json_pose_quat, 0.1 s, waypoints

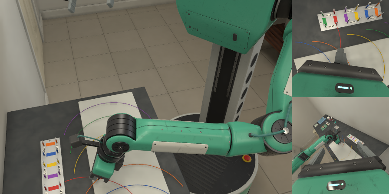R 477 -227 1238, 74 45 -50, 36 -89 -27, 110. L 715 -37 884, 22 -35 -91, -86 -52 -1, 0. Camera 1003 358 1621, -58 -44 -68, -60 80 0
{"right": {"position": [0.477, -0.227, 1.238], "rotation": [0.208, -0.860, -0.100, -0.456], "gripper": 0.110}, "left": {"position": [0.715, -0.037, 0.884], "rotation": [0.101, 0.851, -0.482, 0.185], "gripper": 0.000}}

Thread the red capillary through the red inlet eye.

{"right": {"position": [0.477, -0.228, 1.238], "rotation": [0.207, -0.860, -0.101, -0.456]}, "left": {"position": [0.724, -0.043, 0.885], "rotation": [0.109, 0.838, -0.499, 0.191]}}
